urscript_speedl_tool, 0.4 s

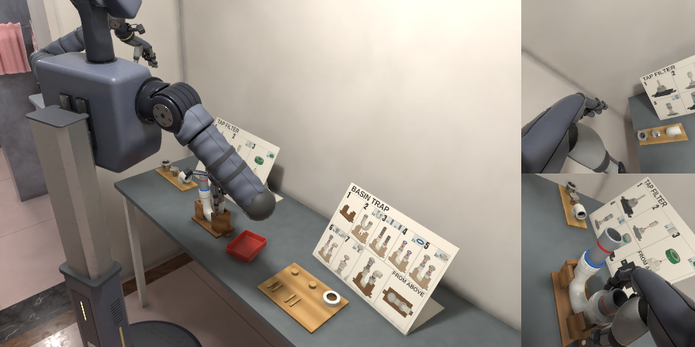R -133 866 1292, 1 100 -1, 5 1 100, 62, tips 15 8 124, 24 85 125, 6 86 125, -10 41 63, -21 39 57. L -439 455 1598, 0 100 0, -48 0 -88, 96, tips 15 12 123, 21 -106 124, 4 -106 125, -13 -107 122, -28 -104 102. Base. Camera 1001, 2 50 87, 100 -3 0

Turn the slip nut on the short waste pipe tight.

speedl(in_tool([0.000, -0.003, -0.001, -0.01, 0.00, -1.65]), a=5) # right
rq_move(90) # right
set_thumb([0.000, 0.000, 0.000]) # right
set_index([0.000, 0.000, 0.000]) # right
set_middle([0.000, 0.000, 0.000]) # right
set_ring([0.000, 0.000, 0.006]) # right
set_little([-0.001, 0.000, 0.002]) # right
speedl(in_tool([0.000, 0.000, 0.000, 0.00, 0.00, 0.00]), a=5) # left
rq_move(0) # left
set_thumb([0.000, 0.000, 0.000]) # left
set_index([0.000, 0.000, 0.000]) # left
set_middle([0.000, 0.000, 0.000]) # left
set_ring([0.000, 0.000, 0.000]) # left
set_little([0.000, 0.000, 0.000]) # left
set_base([0.000, 0.000, 0.000])
